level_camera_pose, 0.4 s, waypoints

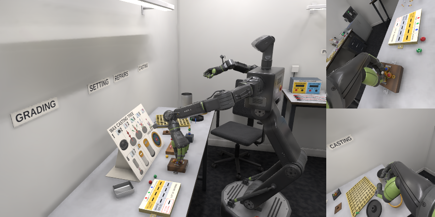R 340 377 1889, -69 57 -44, -53 1 85, 8, tips 18 30 106, 18 64 107, 6 43 74, -10 40 66, -21 39 59. L 59 637 1070, 0 100 -1, -45 1 89, 5, tips 15 -35 124, 24 -58 125, 6 -53 125, -10 -42 60, -22 -40 55. Base. Camera 697, -1 32 95, 100 3 0
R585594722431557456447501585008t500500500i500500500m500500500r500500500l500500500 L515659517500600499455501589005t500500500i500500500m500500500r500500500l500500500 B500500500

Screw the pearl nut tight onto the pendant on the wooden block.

L515660518501600499484501599000t500494499i499505498m500500499r500500499l500499499
